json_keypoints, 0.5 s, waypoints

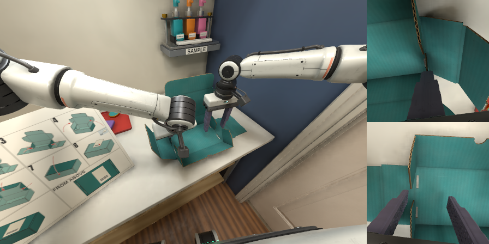R 503 -207 67, 2 1 -100, -15 99 1, 72. L 483 -6 71, 50 13 -86, -26 97 -1, 0. Base. Head -9 45. Camera 149 -12 467, 70 -11 -70, -15 -99 0
{"right": {"points": [500.9, -208.8, 186.6, 509.6, -252.3, 66.1, 496.0, -161.8, 67.2]}, "left": {"points": [423.2, -21.3, 173.5, 480.4, 3.6, 70.6, 485.6, -15.7, 70.7]}, "base": [0.0, 0.0, 0.000], "head": [-0.152, 0.779]}

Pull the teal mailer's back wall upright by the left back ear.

{"right": {"points": [485.7, -229.2, 227.5, 478.5, -262.5, 103.7, 514.1, -178.7, 112.9]}, "left": {"points": [424.2, -22.1, 164.7, 479.7, 2.8, 60.8, 484.8, -16.6, 60.8]}, "base": [0.0, -0.1, 0.000]}
